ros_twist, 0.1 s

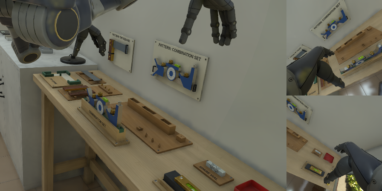R 411 -321 442, 0 0 -100, 100 0 0, 96, tips 15 -12 123, 21 106 124, 4 106 125, -13 107 122, -28 104 102. L 378 220 278, 0 0 -100, -100 0 0, 96, tips 15 12 123, 21 -102 125, 4 -106 125, -12 -107 121, -27 -102 104. Base. Camera -96 -798 534, 56 75 -34, 82 -56 12

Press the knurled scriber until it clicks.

finished: true
